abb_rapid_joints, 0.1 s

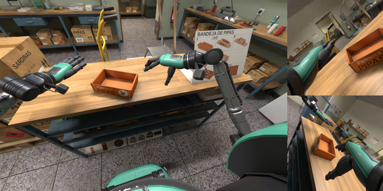R joints 18 38 6 124 74 -74 -23, 474 -186 1009, 28 30 -91, 58 70 41, 96, tips 15 -12 123, 21 106 124, 4 106 125, -13 107 122, -28 104 102. L joints 36 54 -32 115 36 -39 26, 589 174 972, 48 -20 -85, -78 34 -52, 31, tips 56 -104 74, 27 -146 95, 4 -153 102, -18 -145 97, -40 -123 86. Torso joints 249. Base. Camera 131 -22 1298, 63 -19 -75, -26 -96 3
T_ROB_R: MoveAbsJ [18.1,37.9,5.8,124.2,74.4,-73.8,-23.0], vmax, fine, tool0;
T_ROB_R: g_MoveTo 96.0;
T_ROB_R: Set_thumb [15.2,-12.1,122.9];
T_ROB_R: Set_index [21.2,105.9,124.1];
T_ROB_R: Set_middle [3.5,106.3,125.1];
T_ROB_R: Set_ring [-12.9,107.0,121.8];
T_ROB_R: Set_little [-28.3,104.5,102.2];
T_ROB_L: MoveAbsJ [35.6,54.1,-32.2,114.8,36.4,-39.2,26.4], vmax, fine, tool0;
T_ROB_L: g_MoveTo 30.6;
T_ROB_L: Set_thumb [55.8,-104.0,74.1];
T_ROB_L: Set_index [27.4,-145.7,94.5];
T_ROB_L: Set_middle [4.4,-153.5,101.6];
T_ROB_L: Set_ring [-17.8,-144.7,97.4];
T_ROB_L: Set_little [-40.0,-122.8,85.6];
Set_torso [248.6];
Set_base [0.0,0.0,0.0];

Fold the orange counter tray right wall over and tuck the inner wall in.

Stop;
